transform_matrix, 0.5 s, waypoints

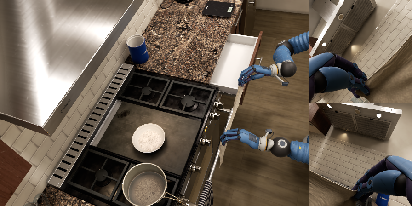R 822 -248 1098, 84 -4 -53, 46 -46 76, 0, tips 5 40 142, 16 42 141, 8 51 147, -11 43 138. L 1063 -4 1099, 68 -47 -56, -40 40 -82, 0, tips 12 -41 142, 22 -49 142, 6 -52 142, -10 -44 137. Camera 1418 565 2310, -9 -61 -79, -92 36 -17
right matrix: 0.275 0.459 0.845 0.822 0.889 -0.456 -0.041 -0.248 0.367 0.762 -0.534 1.098; gripper: 0.000; thumb: 0.005 0.040 0.142; index: 0.016 0.042 0.141; middle: 0.008 0.051 0.147; ring: -0.011 0.043 0.138
left matrix: -0.612 -0.399 0.683 1.063 -0.786 0.401 -0.469 -0.004 -0.087 -0.824 -0.560 1.099; gripper: 0.000; thumb: 0.012 -0.041 0.142; index: 0.022 -0.049 0.142; middle: 0.006 -0.052 0.142; ring: -0.010 -0.044 0.137

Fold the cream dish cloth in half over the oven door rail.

right matrix: 0.277 0.459 0.844 0.821 0.890 -0.454 -0.045 -0.249 0.362 0.764 -0.534 1.099; thumb: 0.017 0.068 0.137; index: 0.018 0.028 0.134; middle: 0.005 0.034 0.137; ring: -0.011 0.042 0.138
left matrix: -0.609 -0.403 0.683 1.064 -0.789 0.398 -0.469 -0.002 -0.083 -0.824 -0.560 1.098; thumb: 0.017 -0.068 0.137; index: 0.019 -0.035 0.135; middle: 0.006 -0.043 0.138; ring: -0.010 -0.044 0.138
